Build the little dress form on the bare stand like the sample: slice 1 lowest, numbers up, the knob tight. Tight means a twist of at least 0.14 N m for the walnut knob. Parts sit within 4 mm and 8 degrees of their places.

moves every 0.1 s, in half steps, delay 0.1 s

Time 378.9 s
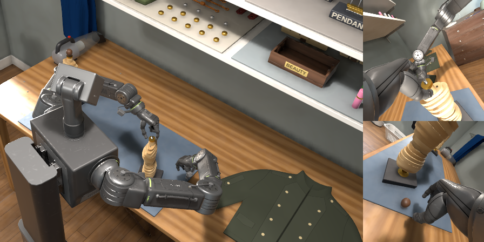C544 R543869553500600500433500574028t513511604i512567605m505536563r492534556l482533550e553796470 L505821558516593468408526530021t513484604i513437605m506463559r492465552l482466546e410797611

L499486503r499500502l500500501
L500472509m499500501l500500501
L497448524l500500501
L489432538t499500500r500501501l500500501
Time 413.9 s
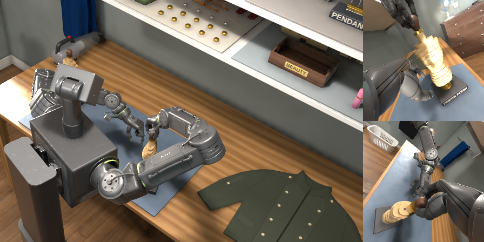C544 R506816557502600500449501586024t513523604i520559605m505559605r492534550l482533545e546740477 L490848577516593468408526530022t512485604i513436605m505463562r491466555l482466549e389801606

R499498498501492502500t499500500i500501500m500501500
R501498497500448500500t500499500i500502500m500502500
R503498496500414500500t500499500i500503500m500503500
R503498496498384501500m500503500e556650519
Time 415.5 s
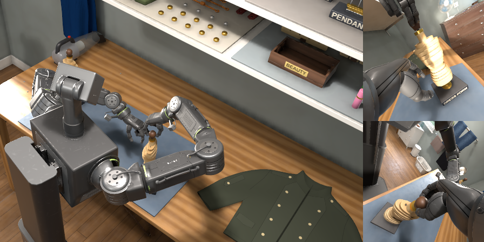C544 R506816557502600499407502537025t512523604i520561605m505560605r492534552l482533548e552760484 L490848577516593468408526530022t512485604i513436605m505463562r491466555l482466549e389801606

R497496495504628503500t503508498i499495499m500495499r500500498l500500498
R497496495505604504500t503509498i499495499m500495499r500500498l500500498
R497496495505574504500t502508498i499496499m500496499e446396502
R498496496502532504500t500503500i500499500m500499500r500500501l500500501
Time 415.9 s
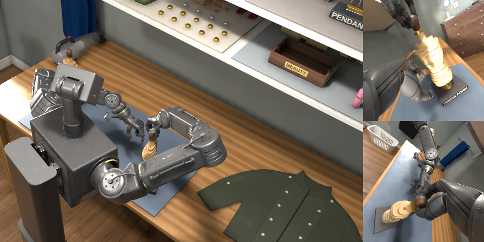C544 R506816557502600500449501586024t513523604i520560605m505559605r492534550l482533546e548742477 L490848577516593468408526530022t512485604i513436605m505463562r491466555l482466549e389801606

R498496496501492502500t499500500i500501500m500501500
R498498496500450500500t500499500i500502500m500502500
R500500496500414500500t500499500i500503500m500503500
R501500497498384501500i500501500e545638523
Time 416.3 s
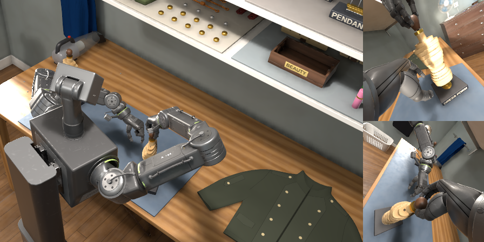C544 R506815557501600500446501584028t512521604i520562605m505561605r492534551l482533547e547740476 L490848577516593468408526530022t512485604i513436605m505463562r491466555l482466549e389801606

R501498497499366503500i500499500m500501500
R497498499499362503500t500497500i500499500r500500501l500500501e499594573
R495498498500370504500t501502500i500501500m500497500r500500504l500499503
R496498497500394504500i500501500m500495500e477538574
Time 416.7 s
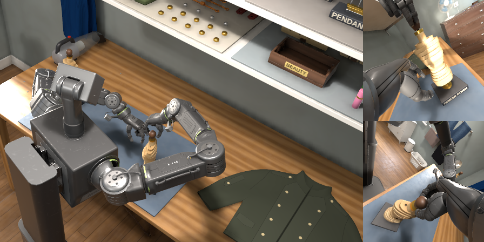C544 R507815557502600500405502532030t512519604i520563605m505562605r492534552l482533547e552760481 L490848577516593468408526530022t512485604i513436605m505463562r491466555l482466549e389801606

R496498497499424503500e477514558
R498498496500466500500i500499500m500499500
R500498496500506500500t500506499i500496500m500498499r500500499l500501499
R500498496502552499500t500511497i499494499m500496498r500500497l501500498e512480464
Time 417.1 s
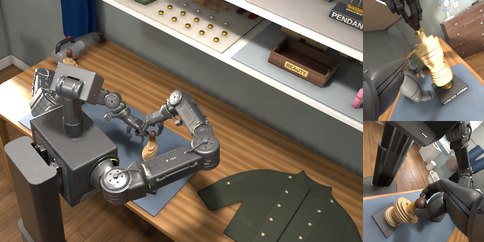C544 R506815557500600500400500494028t513521605i520563605m505560605r492534555l482532550e549764491 L490848577516593468408526530022t512485604i513436605m505463562r491466555l482466549e389801606

R500498496502586499500l501500498
R500498496502616499500t500507499i500498500m500496499r500500498l501500498e517444422
R500498496501632502500t501507498i500498500m500495499r500500498l501500498
R498498496504636503500t501509498i500496500m500494499r500500498l500500498e483388441
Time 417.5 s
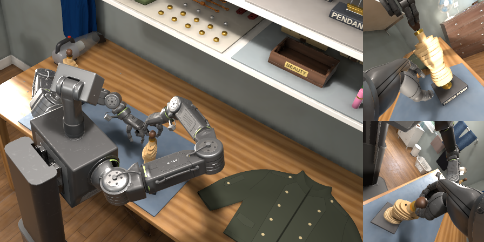C544 R506816557502600500407502537025t512523604i520560605m505560605r492534552l483533547e551760484 L490848577516593468408526530022t512485604i513436605m505463562r491466555l482466549e389801606

R498498496504628503500t501510497r500500498l500500498
R498496496504604503500t501511497i499495499m500493498r500500498l500500498
R498496496504574503500t501509498i499496499m500495499e441392505
R498496496502532504500t500503500i500499500m500499500r500500501l500500501
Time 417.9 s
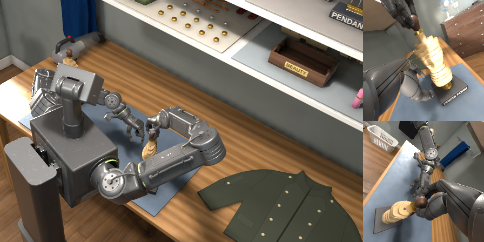C544 R506816557502600500449501586024t512523604i520560605m505559605r492533549l482533545e547741477 L490848577516593468408526530022t512485604i513436605m505463562r491466555l482466549e389801606

R499498498501492502500t500499500i500501500m500501500
R501498497500450500500i500502500m500502500
R501500497500414500500t501499500i500503500m500503500
R500500496498384501500t500499500i500503500m500503500e548642521
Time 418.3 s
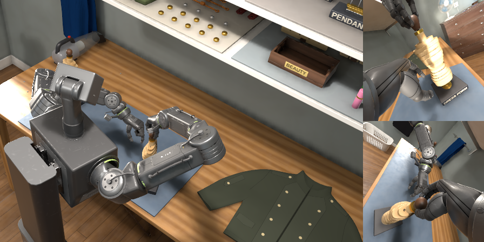C544 R506815557502600500446501584028t512520604i520561605m506560605r492533551l482533546e546740477 L490848577516593468408526530022t512485604i513436605m505463562r491466555l482466549e389801606

R500498496499366503500i500501500
R498498496499362503500t500497500r500500501l500500501e502596570
R496496497500370504500t500503500i500497500m500497500r499500505l500500504
R495498498500394504500i500495500m500495500e476538577
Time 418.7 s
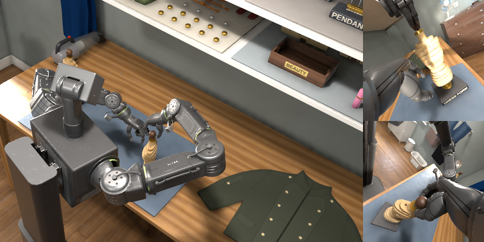C544 R507816557502600500405502532031t512519604i520563605m505563605r492533551l482533547e552759481 L490848577516593468408526530022t512485604i513436605m505463562r491466555l482466549e389801606

R496498497499424503500i500495500m500495500e476514561
R498498496498466501500t501500500i500497500m500499500
R500498496500506500500t500505499m500498499r500501500
R500498496500552500500t500511497i499497499m500496498r500500498l500500498e512480464
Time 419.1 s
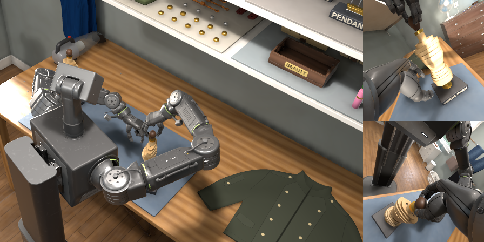C544 R506815557500600500400500494026t513521605i520559606m505560606r491533556l482533550e549764491 L489848577516593468408526530022t512485604i513436605m505463562r491466555l482466549e389801606

R500498496502586499500t500515496i499495499m500494498l501500498
R500498496502616499500t501513496r500500497e516444425
R500498496502632499500t502513497i499494499m499493498l501500498
R500498496503636501500r500500498e482386442
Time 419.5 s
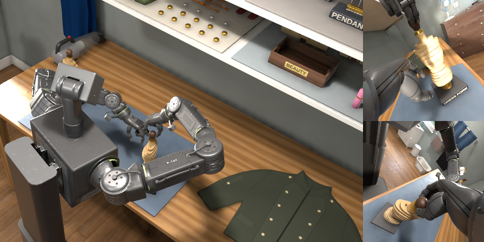C544 R506816557502600500407502537024t512523604i520559605m506560605r491534553l483533548e551759484 L490848577516593468408526530022t512485604i513436605m505463562r491466555l482466549e389801606

R498498496504628503500i499493498r500500498l500500498
R499496498505604504500m500493498r500500498l500500498
R498496496505576504500e431382508
R500496496502546504500i499494499r500500498l500501498
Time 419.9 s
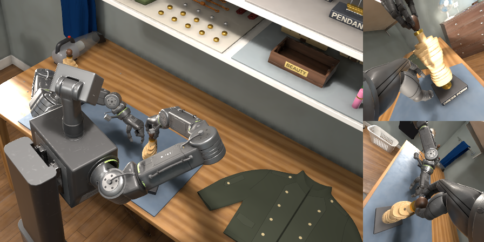C544 R506816557502600500449501586023t513523604i520559605m505559605r492533551l482533546e546740477 L490848577516593468408526530022t512485604i513436605m505463562r491466555l482466549e389801606

hold
hold
Rr500501499l500501499
hold
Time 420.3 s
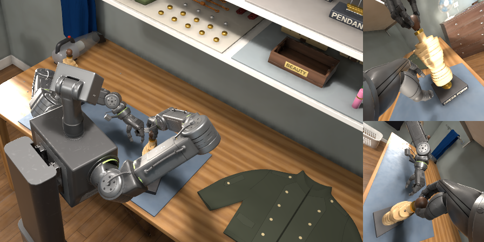C544 R506816557500600500462500593023t513523604i520559605m505559605r492533549l482534544e540731478 L490848577516593468408526530022t512485604i513436605m505463562r491466555l482466549e389801606

hold
R499498498500486500500t500510498i499495499m500495499r500501499
R499498498500468500500t500503500i500498500m500498500r500500499
R501498497500440500500t500499500i500501500m500501500r500499500
R501500497500412500500i500502500m500502500r500499501
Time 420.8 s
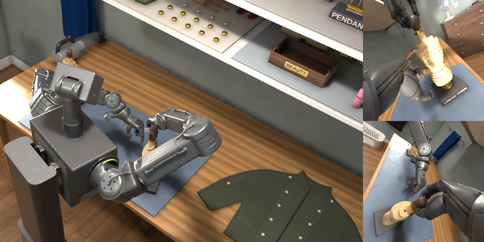C544 R506815557501600500457501590024t512522605i520559605m505559606r492535548l482535543e543734478 L489848577516593468408526530022t512485604i513436605m505463562r491466555l482466549e389801606

R503500496500384500500t500499500i500503500m500503500e552646520
R501500497499366503500t500498500i500503500m500503500
R498498496500362504500t500497500i500503500m500503500e502596570
R496498497500370504500t500502500i499499500m500496500r500500507l501498507
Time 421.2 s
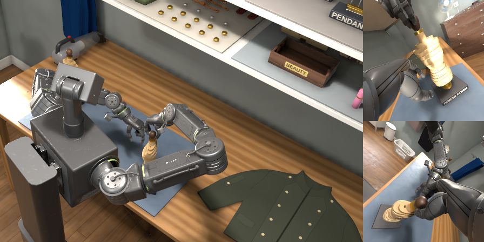C544 R507816557503600499418503557029t513520605i521563606m505562606r492534549l482535543e552755479 L490848577516593468408526530022t512485604i513436605m505463562r491466555l482466549e389801606

R495498498500394504500t500505499i499498499m500497499
R496498497499422503500t500509498i499495499m500495498r500501504l500499504e476514561
R498498496500466500500t501512497i500494499m500494498r500501498l500501499
R498498496500506500500t500513496i500494499l500500498
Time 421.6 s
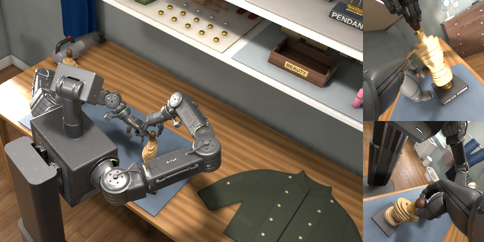C544 R506815557500600500400500499026t513522604i520561605m505560605r492534555l482533549e550764490 L490848577516593468408526530022t512485604i513436605m505463562r491466555l482466549e389801606

R498498496502552499500l501500498e512480464
R500498496502586499500m500495498r500500498l501500498
R500498496502616499500r500500498e516446425
R500498496500632500500m500494498r500500498l500500498
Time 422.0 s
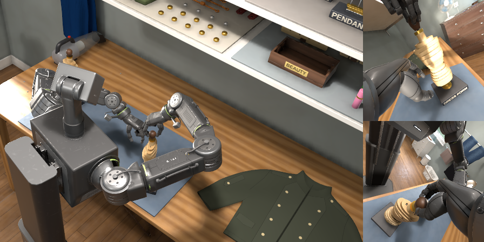C544 R506816557501600500401501514024t513523604i520559605m505560605r492534552l483533547e551761487 L490848577516593468408526530022t512485604i513436605m505463562r491466555l482466549e389801606

R498498496503636501500e480384443
R496498497504628503500t502512497r500500498l500500498
R498496496504604503500
R499496498505574504500t501509498i499496500m500496499e431384508
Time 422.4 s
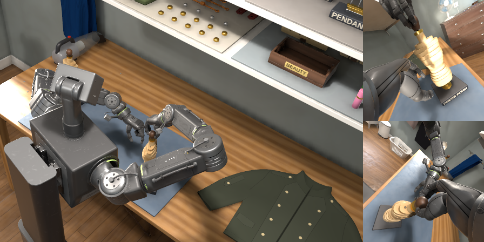C544 R506816557502600499433502575024t513523604i521560605m505560605r492534550l482533545e549746477 L490848577516593468408526530022t512485604i513436605m505463562r491466555l482466549e389801606

R499496498502532504500t500503499i500499500m500499500r500500501l500500501
R499498498501492502500t499500500i500501500m500501500
R501498497500448500500t500499500i500502500m500502500
R503500496500414500500i500503500m500503500
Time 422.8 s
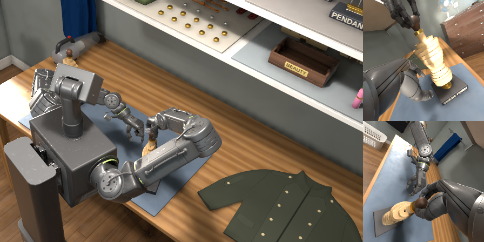C544 R506815557501600500456500590026t513521604i521560605m505560605r492534549l482533545e543734477 L489848577517593468408527530022t512485604i513436605m505463562r491466555l482466549e389801606

R503500496498384501500t500500499i500501500m500502500e553644519
R501498497498366501500i500499500m500500499
R496498497499362503500m500499500
R495496498500370504500t499501501i499501501m500498501r500500506l500500505e487572580
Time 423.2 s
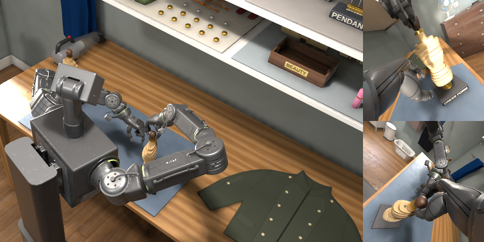C544 R507816557503600499417503556029t513521604i521563605m505562605r492534550l482533545e552754479 L490848577516593468408526530022t512485604i513436605m505463562r491466555l482466549e389801606

R496498497500394504500t499502501i499501500m500497501
R498498496499424503500m500495500l500500504
R498498496499466503500t500501500i500497500m500499500
R500498496500508500500t501506498i500494499m500497498r499500499l500500499
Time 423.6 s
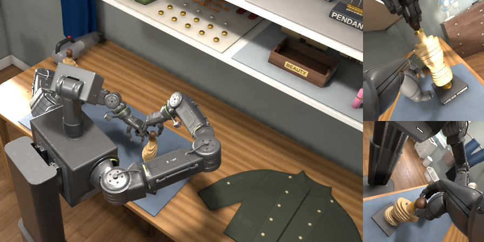C544 R506816557501600501400501499027t513521605i520563605m505560606r492534555l482533550e550764490 L490848577516593468408526530022t512485604i513436605m505463562r491466555l482466549e389801606

R500500496500552500500t501511497i499493499m500496498r499500497l500500498e514486463
R500500496500586500500l501500498
R500498496500616500500t501508498r500500498l501500498e518446424
R500498496502632499500t501509498i500495499m500495499r500500498l501500498
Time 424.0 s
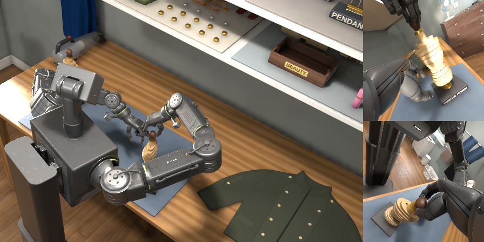C544 R506816557501600500401501514024t512522604i520559605m505559605r491534553l482533548e551763487 L490848577516593468408526530022t512485604i513436605m505463562r491466555l482466549e389801606

R500496496503636501500t501510498r500500498e484386438
R498498496504628503500t501511497i499494499m500494498r500500498l500500498
R500496496505604504500i499494499r500500498l500500498e443366488
R498496496505574504500t501509498i499495499m500495499e448396501
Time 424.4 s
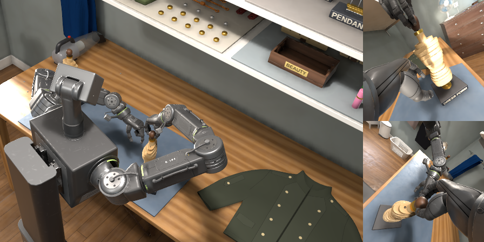C544 R506816557502600499433502574024t512523604i520559605m505559605r492534551l482533546e550748477 L489848577516593468408526530022t512485604i513436605m505463562r491466555l482466549e389801606

R498496496502532504500t500503500i500499500m500499500r500500501l500500501
R498498496501492502500t500499500i500501500m500501500
R501498497500450500500t500499500i500502500m500502500
R501500497500414500500t500499500i500503500m500503500
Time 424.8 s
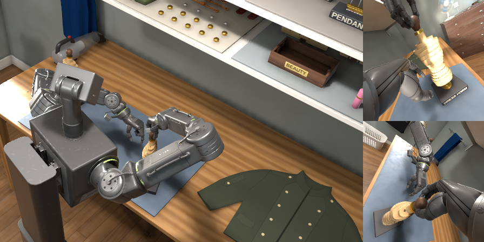C544 R506816557501600500456500590026t512521604i520560605m505559605r492533551l482533546e545737477 L489848577516593468408526530022t512485604i513436605m505463562r491466555l482466549e389801606

R503500496500384500500t500499500e543636524
R500500496499366503500i500501500m500501500
R498498496499362503500t500498500i500499500r500500501l501500501
R495496498500370504500t500503500i499500500m500497500r500500504l500500504e483566582
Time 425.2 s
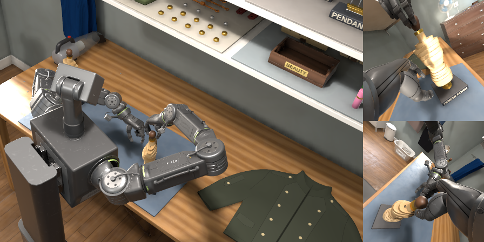C544 R507816557502600499417502556030t512520604i520563605m505562605r492534551l482533546e552756479 L490848577516593468408526530022t512485604i513436605m505463562r491466555l482466549e389801606

R496496497500394504500m500495500
R496496497499424503500t501501500m500500501e477514558
R498498496500466500500t501503499i500498500m500499499l501500500
R498500496500508500500t501508498i500495499m500497498r500500498l501500498e499488498
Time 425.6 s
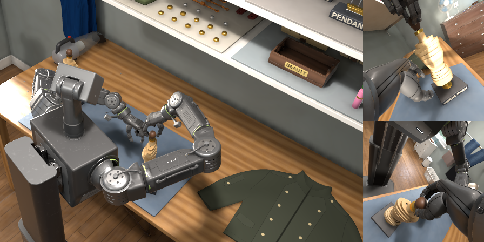C544 R506815557500600500400500499028t513521605i519563605m505560606r492534555l482533550e550764490 L490848577516593468408526530022t512485604i513436605m505463562r491466555l482466549e389801606

R500500496502552499500e512478464
R500498496502586499500t500508498i500496499m500496499r500500497l500500498
R500498496502616499500t501508498i500497500l500500498e518450424
R500498496501632502500t502509498r500500498e505424426
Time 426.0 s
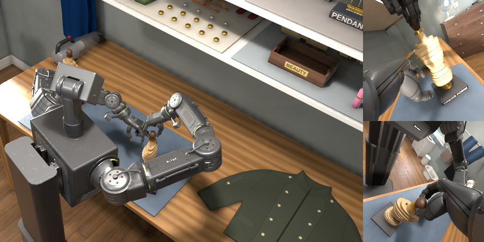C544 R506816557501600500401501514025t512522604i520560605m505560604r492533553l482533548e551761487 L490848577516593468408526530022t512485604i513436605m505463562r491466555l482466549e389801606

R500498496502636504500t502510498i499496500m500495499r500500498l501500498
R498498496504628503500t502511498i499494499r500500498
R498496496504604503500m500494499r500500498l500500498
R498496496504574503500t501509498i499495499m500495499e438388507
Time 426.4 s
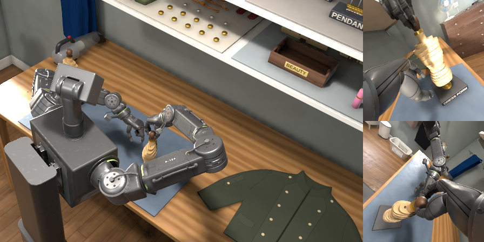C544 R506816557502600499433502574024t513523604i520560605m506560605r492533551l483533546e550747477 L490848577516593468408526530022t512485604i513436605m505463562r491466555l482466549e389801606

R498496496502532504500t500503499i500499500m500499500r500500501l500500501
R499498498501492502500t500500499i500501500m500501500
R499498498500448500500t500499500i500502500m500502500
R501500497500414500500t500499500i500503500m500503500
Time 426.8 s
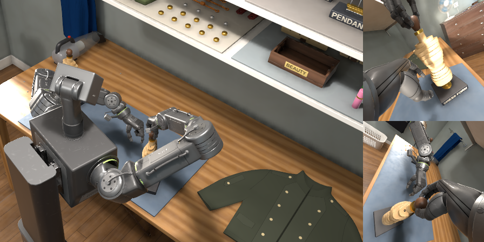C544 R506816557501600500456500590026t512521604i520560605m506560605r492533551l482533546e544736477 L489848577516593468408526530022t512485604i513436605m505463562r491466555l482466549e389801606

R501500497498384501500e548640521
R500500496499366503500i500501500m500500499
R498498496499362503500t500498500r500500501l500500501
R496496497500370504500t500502500i500497500m500497500r500501504l500499504e485568581
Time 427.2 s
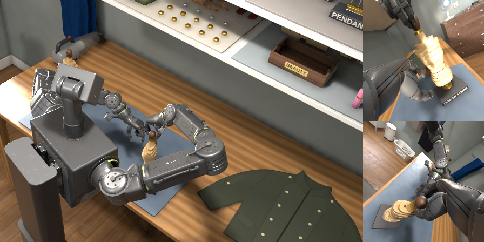C544 R507816557503600499417503556030t513520604i520563605m506562605r492533551l482533546e552755479 L490848577516593468408526530022t512485604i513436605m505463562r491466555l482466549e389801606

R496496497500394504500i500495500m500501501
R496498497499424503500i500495500e477514558
R498498496499466503500t500501500i499499500m500499500
R500498496500508500500t500505499i499498499m500496499l500501499
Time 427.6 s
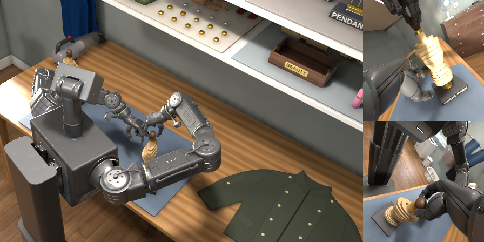C544 R506816557501600500400501499027t513521604i520560605m506562605r492534555l482532550e550764490 L489848577516593468408526530022t512485604i513436605m505463562r491466555l482466549e389801606

R500498496500552500500t501509498i499497499m499495499r500500497l501500498e512478464
R500500496502586499500t500505499i500498499m500498499l501500498
R500498496502616499500t501505499l501500498e516444425
R500498496502632499500t501506498i500497499m500497499r500500498l500500498
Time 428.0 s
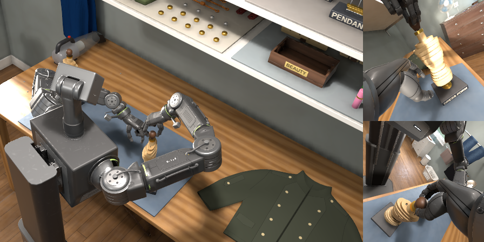C544 R506816557501600500401501514025t512522604i520560605m505560605r492534553l483533548e551761487 L490848577516593468408526530022t512485604i513436605m505463562r491466555l482466549e389801606

R498498496503636501500t501508498m500496499r500500498l500500498e482386442
R498498496504628503500t501508498i499495499m500495499r500500498l500500498
R498496496505604504500t501509498i499494500r500500498l500501498
R498496496505576504500t501510498r500500498e430380509
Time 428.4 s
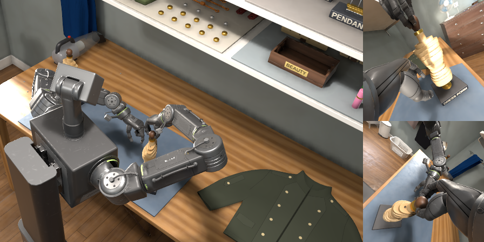C544 R506816557503600499433503574024t513523604i521560605m506560605r492534551l482533546e549746478 L490848577516593468408526530022t512485604i513436605m505463562r491466555l482466549e389801606

R498496496502546504500t501512497i499494499m499495499r500500498l500501498
Ri499493499m499494499r499501498
Rt502513497
hold
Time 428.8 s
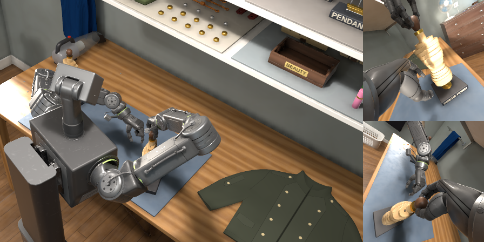C544 R506816557501600500461500592024t512522604i521559605m505559605r492534548l482534544e540731479 L490848577516593468408526530022t512485604i513436605m505463562r491466555l482466549e389801606

hold
hold
R499498498500486500500t501510498i499495499m500496499r500501499l500501499
R499498498500470500500t500503499i500498499m500499499r500501500l500501500
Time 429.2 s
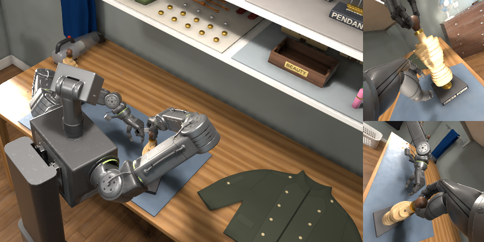C544 R506816557501600500462500593023t512523604i521559606m505559605r491535548l482534543e540730479 L490848577516593468408526530022t512485604i513436605m505463562r491466555l482466549e389801606

R501498497500440500500t500499500i500501500m500501500r500499500l500500501
R501500497500410500500i500502500m500502500r500499500l500499501
R503500496500384500500t500499500i500503500m500502500e553648519
R500500496499366503500t500498500i500503500m500503500
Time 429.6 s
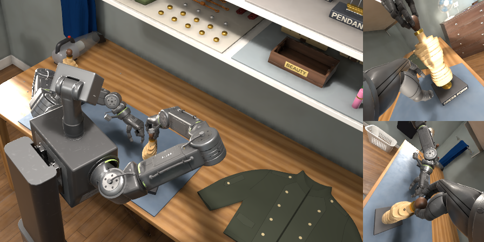C544 R506816557502600500441501581027t513520604i521560606m505560605r491534548l482534544e549744477 L490848577516593468408526530022t512485604i513436605m505463562r491466555l482466549e389801606

R498498496500362504500t500497500i500503500m500503500e502596570
R496498497500370504500t500502500i499499500m501500500r500499508l501499506
R496498497500394504500t500506499i499496499m501497499
R496498497499422503500t501510498i499494499m500494499r500500504l501500503e476516561
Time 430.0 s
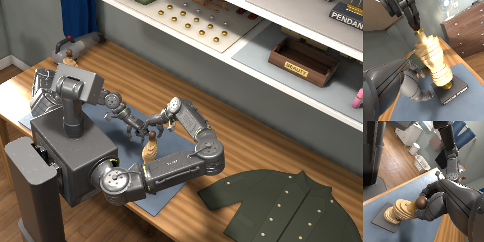C544 R507816557502600500403501524031t513519604i521563606m505563605r492534549l482533545e551761484 L490848577516593468408526530022t512485604i513436605m505463562r491466555l482466549e389801606

R496498497500466500500t500501500i500495500m500496500r500501502l500500502
R498498496500506500500i500500501m500500501
R500498496502552499500t499506499i500498500m500499500r500501500l501500500e512478464
R502500495500586500500t499513497i499496499m500497499r500500497l501500498
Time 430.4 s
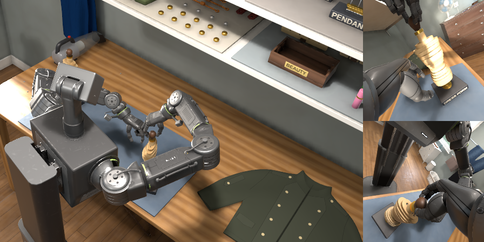C544 R506816557500600500400500495026t514521604i520560606m505560605r492534555l482533550e549763491 L490848577516593468408526530022t512485604i513436605m505463562r491466555l482466549e389801606

R500500496502616499500t500514496i499495498m500495498e516446425
R500498496500632500500t502514496i499493498m500493497l500500498
R498498496503636501500t502512497r500500498l500500498e480384443
R496498497504628503500r500500498
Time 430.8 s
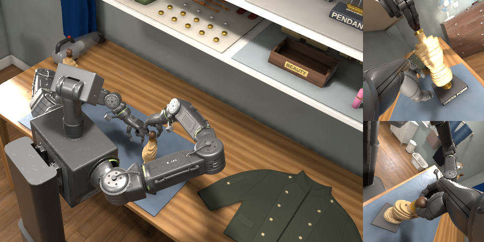C544 R506816557502600499411502546023t512524604i520560605m505560605r492534552l483533548e551756481 L490848577516593468408526530022t512485604i513436605m505463562r491466555l482466549e389801606

R498496496504604503500r500500498l500500498
R498496496504574503500t501510498i499495499m500495499e430382509
R499496498502532504500t500504499i500499500m500499500r500500501l501500500
R499498498501492502500t500500499i500501500m500501500l500500501
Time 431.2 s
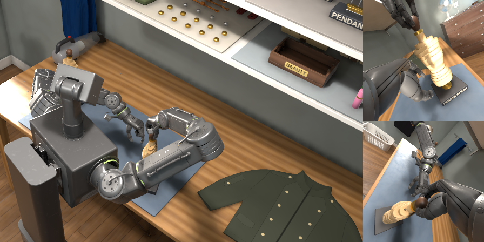C544 R506816557502600500453501588024t512523604i520559605m506560605r492534550l482533545e543735478 L490848577516593468408526530022t512485604i513436605m505463562r491466555l482466549e389801606

R501498497500448500500t500499500i500502500m500502500
R503500496500414500500i500503500m500503500e570640494
R503500496498384501500t500499500
R501498497499366503500i500501500m500500499e527626549
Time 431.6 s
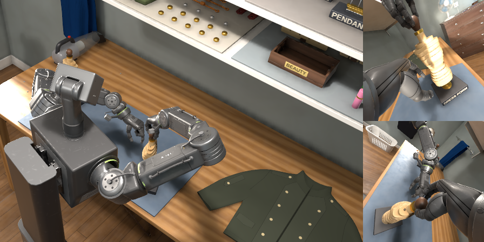C544 R506816557502600500440501580028t513520604i520561605m506561605r492534551l482533546e548744477 L490848577516593468408526530022t512485604i513436605m505463562r491466555l482466549e389801606

R498498496500362504500i500499500m500499500
R496496497500370504500t500502500i499500500m500498500r500500504l500500504
R496498497500394504500t500502500m500500501
R496498497499424503500t501506499i499498500m500499500r500500502l500500502e478524560
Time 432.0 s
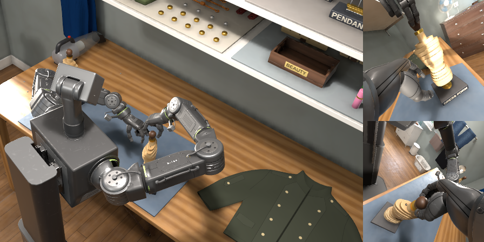C544 R506816557502600500403502523029t512520604i520562605m505562605r492534552l482533547e551761485 L490848577516593468408526530022t512485604i513436605m505463562r491466555l482466549e389801606

R498498496499466503500t501511498i500494500m500496499r500500498l501500498
R498498496500508500500t501513497i500493499m500494498
R498498496500552500500i500494499r500500498
R497498495500586500500t500513497i499494499m500494499r500500498l501500498e521474438
